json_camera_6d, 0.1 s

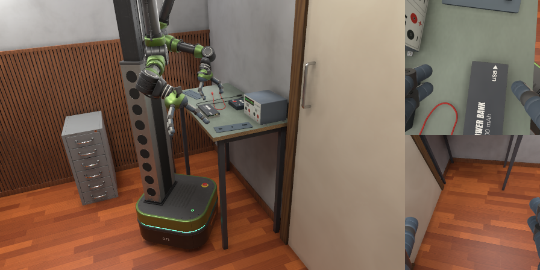R -50 -34 1072, 45 84 -31, -84 28 -46, 126, tips 0 -75 146, 12 74 147, -12 74 147. L 59 -235 1684, 38 92 2, -90 38 -22, 93, tips 0 56 145, 12 -54 146, -12 -54 146. Base. Camera 648, -6 -90 -43
{"right": {"position": [-0.050, -0.034, 1.072], "rotation": [0.300, -0.472, -0.829, -0.841, 0.280, -0.463], "gripper": 0.126, "thumb": [0.000, -0.075, 0.146], "index": [0.012, 0.074, 0.147], "middle": [-0.012, 0.074, 0.147]}, "left": {"position": [0.059, -0.235, 1.684], "rotation": [0.210, -0.061, -0.976, -0.901, 0.377, -0.217], "gripper": 0.093, "thumb": [0.000, 0.056, 0.145], "index": [0.012, -0.054, 0.146], "middle": [-0.012, -0.054, 0.146]}, "base": [0.000, 0.000, 0.000]}

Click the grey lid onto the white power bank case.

{"done": true}
